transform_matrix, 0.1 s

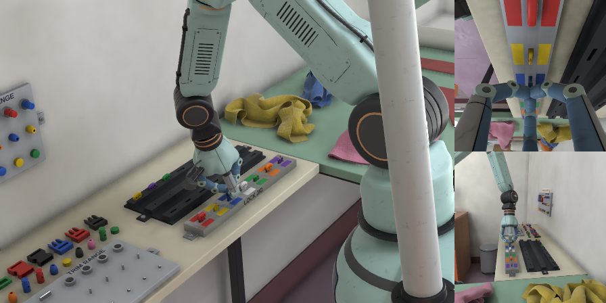R 353 -218 40, -10 -33 -94, 70 -70 17, 0, tips 0 -7 133, 6 3 133, -7 4 134. Base. Camera -175 1067 855, 34 -82 -46, -94 -34 -7
matrix: 0.711 0.697 -0.098 0.353 0.637 -0.696 -0.331 -0.218 -0.299 0.172 -0.939 0.040; gripper: 0.000; thumb: 0.000 -0.007 0.133; index: 0.006 0.003 0.133; middle: -0.007 0.004 0.134
base: 0.000 0.000 0.000

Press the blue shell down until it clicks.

matrix: 0.710 0.697 -0.100 0.353 0.637 -0.697 -0.330 -0.218 -0.299 0.171 -0.939 0.037; thumb: 0.000 -0.005 0.131; index: 0.001 0.001 0.131; middle: -0.002 0.001 0.130
